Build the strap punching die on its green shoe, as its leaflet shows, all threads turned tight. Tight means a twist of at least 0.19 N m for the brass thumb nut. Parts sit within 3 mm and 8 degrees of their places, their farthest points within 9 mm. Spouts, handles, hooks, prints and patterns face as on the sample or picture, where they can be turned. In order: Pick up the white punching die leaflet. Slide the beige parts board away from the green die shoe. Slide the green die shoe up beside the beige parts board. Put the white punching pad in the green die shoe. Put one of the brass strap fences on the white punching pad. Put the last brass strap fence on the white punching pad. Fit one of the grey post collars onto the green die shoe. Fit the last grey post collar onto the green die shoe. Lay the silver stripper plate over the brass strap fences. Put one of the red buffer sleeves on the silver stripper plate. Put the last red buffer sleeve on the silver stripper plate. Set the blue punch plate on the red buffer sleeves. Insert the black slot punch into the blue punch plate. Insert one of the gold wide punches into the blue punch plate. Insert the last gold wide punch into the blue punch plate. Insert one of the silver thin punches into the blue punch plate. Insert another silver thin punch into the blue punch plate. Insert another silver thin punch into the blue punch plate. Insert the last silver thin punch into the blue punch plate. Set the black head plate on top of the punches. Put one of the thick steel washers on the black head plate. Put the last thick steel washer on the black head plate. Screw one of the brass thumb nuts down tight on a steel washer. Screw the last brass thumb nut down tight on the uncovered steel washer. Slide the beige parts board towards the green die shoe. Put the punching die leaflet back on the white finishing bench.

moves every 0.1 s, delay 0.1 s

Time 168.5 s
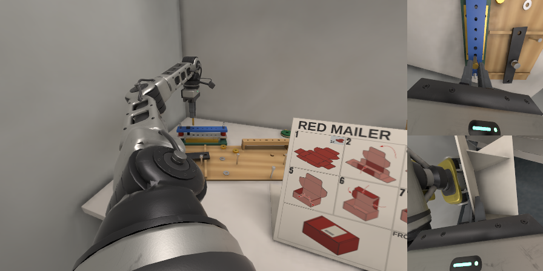C529 R558559215445582519583550526002e577504134 L488565414500600500480500402013e463528349 E574529

hold
hold
L500506500
L500512500499499500500
L500512500
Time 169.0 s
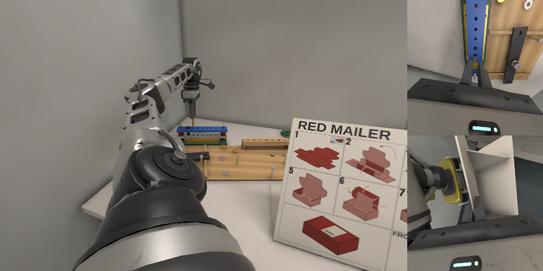C529 R558559215445582519583550526002e577504134 L488566414500600500481500402013e462528349 E574529

L501510499
L500511499
L500514500
L500517500
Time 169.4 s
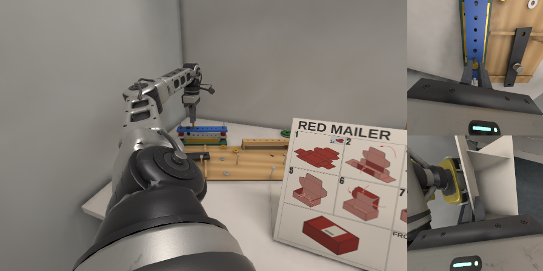C529 R558559215445582519583550526002e577504134 L488571414500600499481499402013e461528349 E574529

L500517500
L499514500
L500511500
L500506500
